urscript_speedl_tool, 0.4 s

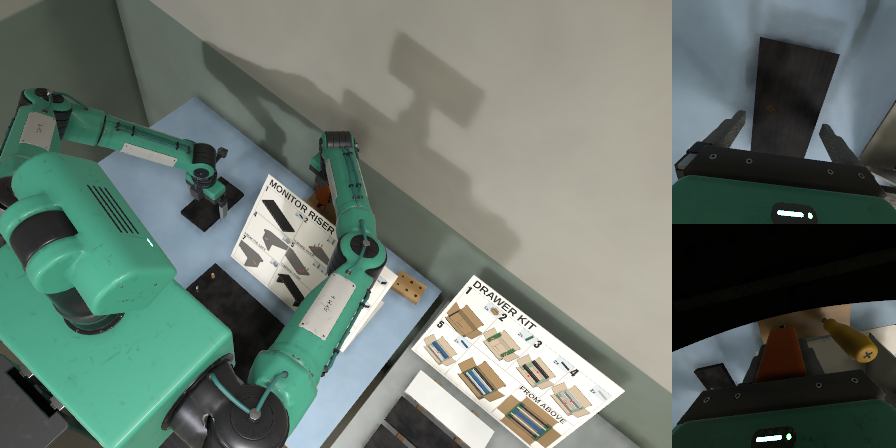R 142 1213 787, 0 100 0, 75 0 -66, 42. L -193 1347 803, 1 100 -1, 80 -1 -60, 110. Base. Camera 1378, 12 86 49, 99 -14 0

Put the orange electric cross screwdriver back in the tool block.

speedl(in_tool([0.002, 0.000, 0.014, 0.00, 0.00, 0.00]), a=5) # right
rq_move(93) # right
speedl(in_tool([0.000, 0.001, 0.031, 0.00, 0.00, 0.00]), a=5) # left
rq_move(1) # left
set_base([0.000, 0.000, 0.000])
